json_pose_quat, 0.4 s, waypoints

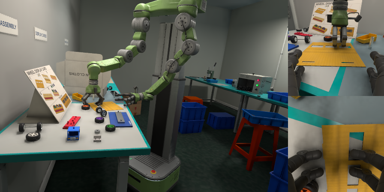R 535 -167 798, 0 0 -100, -96 29 0, 46, tips 18 -31 131, 18 31 130, -18 31 130, -18 -31 130. L 347 -95 833, 95 -29 -9, -29 -96 0, 126, tips 18 74 147, 18 -74 147, -18 -74 147, -18 74 146. Base. Camera 1220 815 1159, -76 -61 -22, -64 76 9
{"right": {"position": [0.535, -0.167, 0.798], "rotation": [0.001, -0.596, 0.803, 0.000], "gripper": 0.046, "thumb": [0.018, -0.031, 0.131], "index": [0.018, 0.031, 0.130], "middle": [-0.018, 0.031, 0.130], "ring": [-0.018, -0.031, 0.130]}, "left": {"position": [0.347, -0.095, 0.833], "rotation": [0.099, 0.731, -0.110, 0.666], "gripper": 0.126, "thumb": [0.018, 0.074, 0.147], "index": [0.018, -0.074, 0.147], "middle": [-0.018, -0.074, 0.147], "ring": [-0.018, 0.074, 0.146]}, "base": [0.000, 0.000, 0.000]}

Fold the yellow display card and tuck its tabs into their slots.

{"right": {"position": [0.535, -0.166, 0.796], "rotation": [0.001, -0.595, 0.803, 0.001], "gripper": 0.034, "thumb": [0.018, -0.022, 0.131], "index": [0.018, 0.027, 0.130], "middle": [-0.018, 0.027, 0.130], "ring": [-0.018, -0.026, 0.130]}, "left": {"position": [0.348, -0.096, 0.832], "rotation": [0.102, 0.727, -0.108, 0.670], "middle": [-0.018, -0.073, 0.147], "ring": [-0.018, 0.075, 0.146]}}
